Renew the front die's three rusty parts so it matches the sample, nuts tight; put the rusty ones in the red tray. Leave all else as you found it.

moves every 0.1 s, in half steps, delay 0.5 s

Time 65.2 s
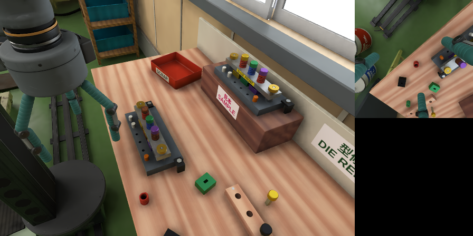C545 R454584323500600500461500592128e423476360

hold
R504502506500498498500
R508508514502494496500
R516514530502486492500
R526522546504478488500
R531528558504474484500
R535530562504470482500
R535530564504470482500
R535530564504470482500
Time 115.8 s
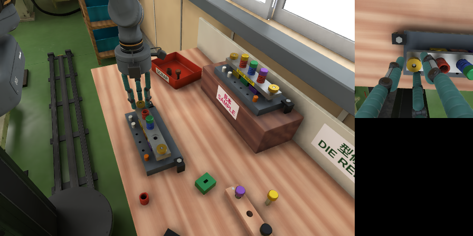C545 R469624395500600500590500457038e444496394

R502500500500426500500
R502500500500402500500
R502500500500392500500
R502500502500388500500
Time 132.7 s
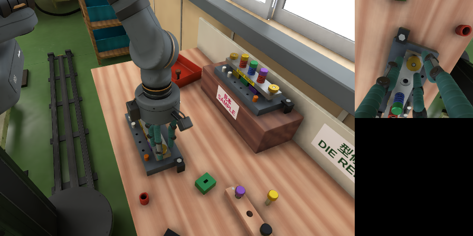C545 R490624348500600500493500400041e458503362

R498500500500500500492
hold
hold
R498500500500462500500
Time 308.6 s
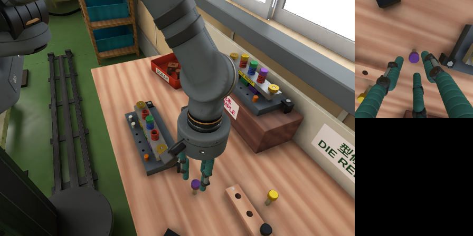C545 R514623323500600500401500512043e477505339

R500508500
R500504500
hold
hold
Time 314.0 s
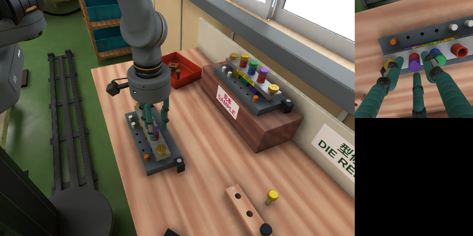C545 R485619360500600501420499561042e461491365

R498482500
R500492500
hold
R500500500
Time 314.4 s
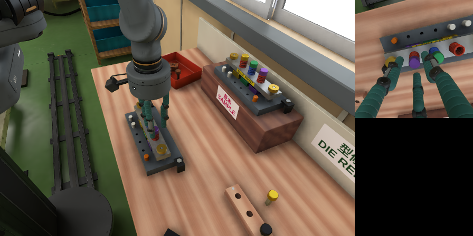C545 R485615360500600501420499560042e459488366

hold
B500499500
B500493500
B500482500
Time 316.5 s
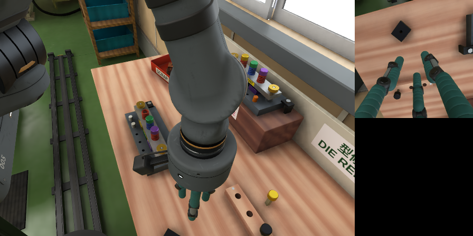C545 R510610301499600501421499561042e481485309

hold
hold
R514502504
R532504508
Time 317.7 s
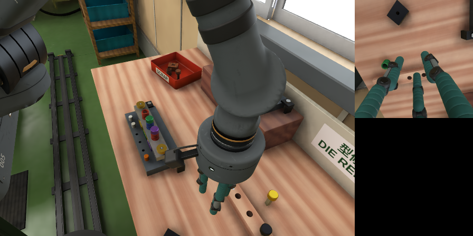C545 R523612306499600501421499561042e488490311

R582524521500498498500
R566530517
R540528510500500496500
R518524504
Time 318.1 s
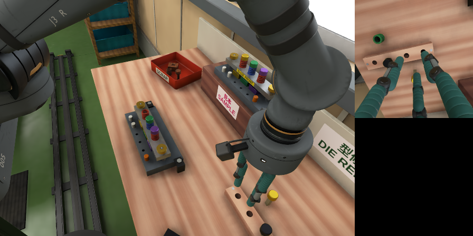C545 R544615311499600500420499560042e500500313

R504512500
R500504500
hold
hold
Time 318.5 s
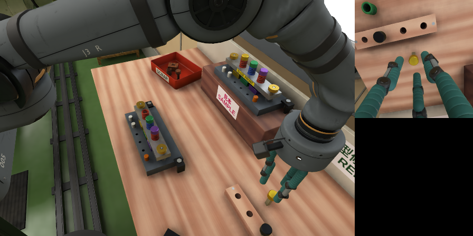C545 R561620315499600499420499560042e510515314

R500504500500508500500
R500510500500516500500
R500512500500518500500
R502512498502514500500
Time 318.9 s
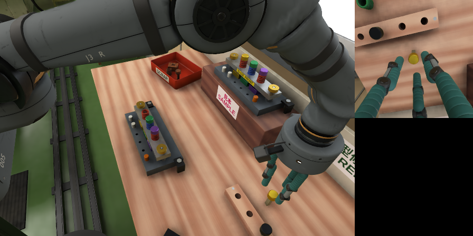C545 R562623315500600500420500560042e511519314

R502514498502508500500
R500516498500504500500
R500518500
R500516502
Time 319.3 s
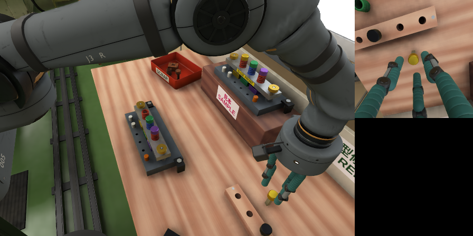C545 R562624316500600500425500566042e511519314

R500512500
R500510500500500500473
R500508500
R500506500
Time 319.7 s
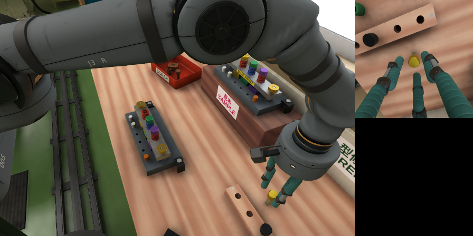C545 R562627315500600500429500570042e512522314

hold
hold
hold
hold
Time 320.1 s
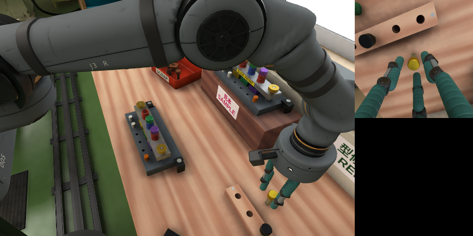C545 R562630315500600500429500570039e512524314

hold
hold
hold
R500498500
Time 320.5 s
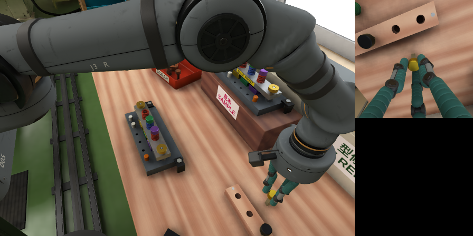C545 R562630315500600500429500570023e512524314

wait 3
R498482502
R494462504
R478440516500498500500
R458428532
R435436549500498500500
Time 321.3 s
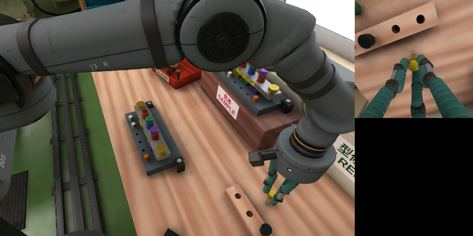C545 R562630315500600500428500570023e512524314

R419454561500496502500e441434551
R411470567e437446557
R411478569498496502500e443452555
R411482569498496502500
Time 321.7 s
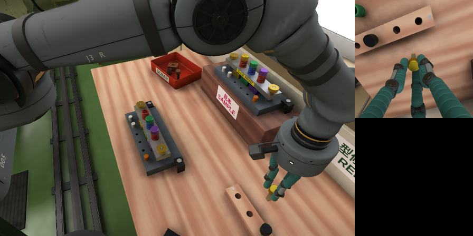C545 R560623317500600500428500570023e510517315

R411482565500496502500
R411482567500496504500
R411482567500496504500
R413482567500496502500
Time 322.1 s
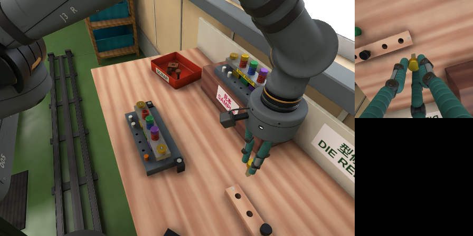C545 R542612331501600501426500568023e494499328

R411482567500496502500
R411480567500496502500
R411480567500496502500
R413482567500496502500
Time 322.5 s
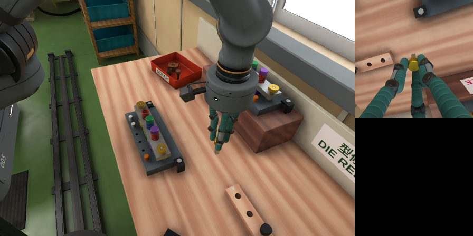C545 R525608343501600500425500566023e485492336

R413482567
R413484567500496502500
R415490565
R425506557502496500500
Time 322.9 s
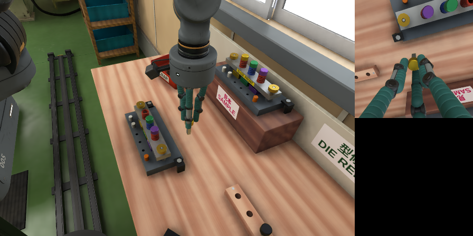C545 R507604358500600500423500563023e471485346

R440522545
R464528528
R486526512500498502500
R498516502
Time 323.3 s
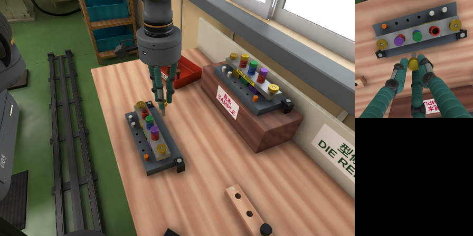C545 R486600374500600500421500561023e453480356

hold
hold
hold
R500502496500492498500
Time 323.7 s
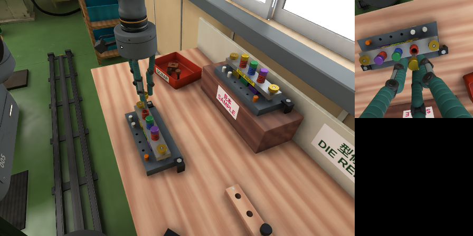C545 R475604382500600500420500560023e449481361

R500506494500484498500
R500516496500486500500
R500528498
R500534500
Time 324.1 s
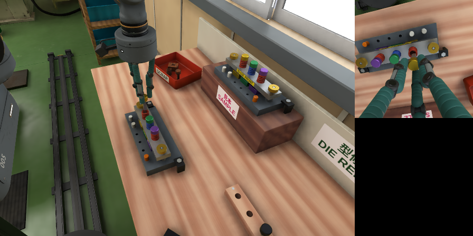C545 R475606382500600500420500559023e450482362

R500534500
R500526500
R500518500
hold
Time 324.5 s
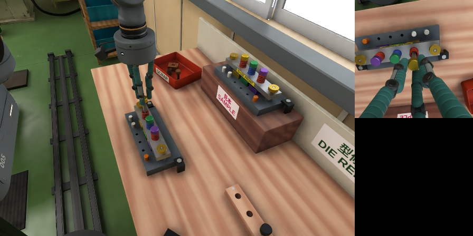C545 R475608381500600500415500553023e451483363

hold
hold
R500506500
R500510500
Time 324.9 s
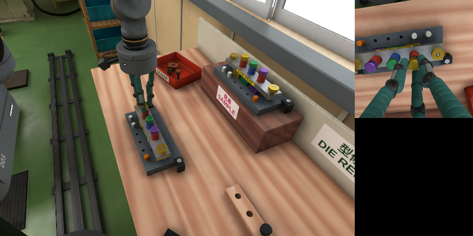C545 R475615381500600500415500552023e455487366

R500512500e500512504
R500510500
hold
R500502500
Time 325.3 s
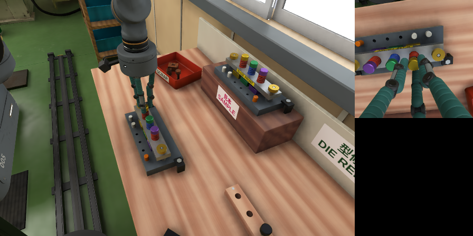C545 R475616381500600500415500553023e456488366

hold
hold
R500502500500500500519
R500500500
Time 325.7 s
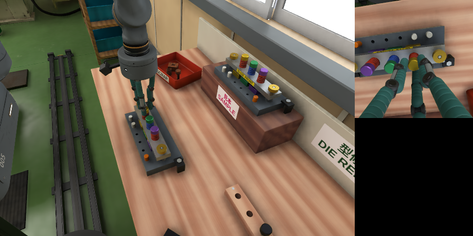C545 R475618381500600500415500552023e456490367

hold
hold
hold
hold
